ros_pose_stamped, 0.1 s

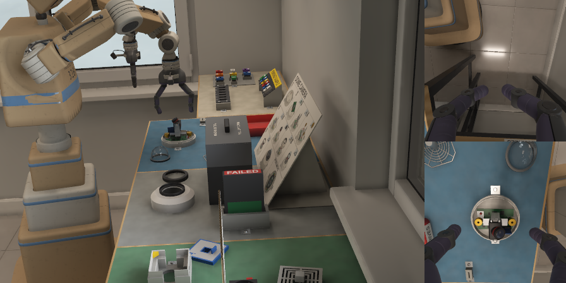R 442 -153 892, 1 0 -100, -97 23 -1, 94, tips 0 -55 146, 0 55 146. L 334 340 867, 0 0 -100, 8 100 0, 17, tips 0 17 146, 0 -17 147. Base. Camera 229 -2093 1526, 16 92 -36, 98 -19 -6
right_pose: {position: {x: 0.4419, y: -0.1530, z: 0.8924}, orientation: {x: -0.622, y: 0.783, z: -0.003, w: 0.004}}
right_gripper: {position: 0.0938}
right_thumb: {thumb_x: 0.0000, thumb_y: -0.0553, thumb_z: 0.1463}
right_index: {index_x: 0.0000, index_y: 0.0551, index_z: 0.1464}
left_pose: {position: {x: 0.3339, y: 0.3398, z: 0.8671}, orientation: {x: 0.043, y: 0.999, z: 0.000, w: 0.000}}
left_gripper: {position: 0.0174}
left_thumb: {thumb_x: 0.0000, thumb_y: 0.0170, thumb_z: 0.1456}
left_index: {index_x: 0.0000, index_y: -0.0170, index_z: 0.1465}
base: {forward: 0.0000, left: 0.0000, turn_left: 0.000}

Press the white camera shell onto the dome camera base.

right_pose: {position: {x: 0.4324, y: -0.2090, z: 0.9242}, orientation: {x: -0.588, y: 0.809, z: -0.001, w: -0.001}}
right_gripper: {position: 0.1261}
right_thumb: {thumb_x: 0.0000, thumb_y: -0.0716, thumb_z: 0.1471}
right_index: {index_x: 0.0000, index_y: 0.0747, index_z: 0.1467}
left_pose: {position: {x: 0.3341, y: 0.3392, z: 0.8672}, orientation: {x: 0.043, y: 0.999, z: 0.001, w: 0.001}}
left_gripper: {position: 0.0176}
left_index: {index_x: 0.0000, index_y: -0.0171, index_z: 0.1466}
base: {forward: -0.0001, left: 0.0002, turn_left: 0.000}
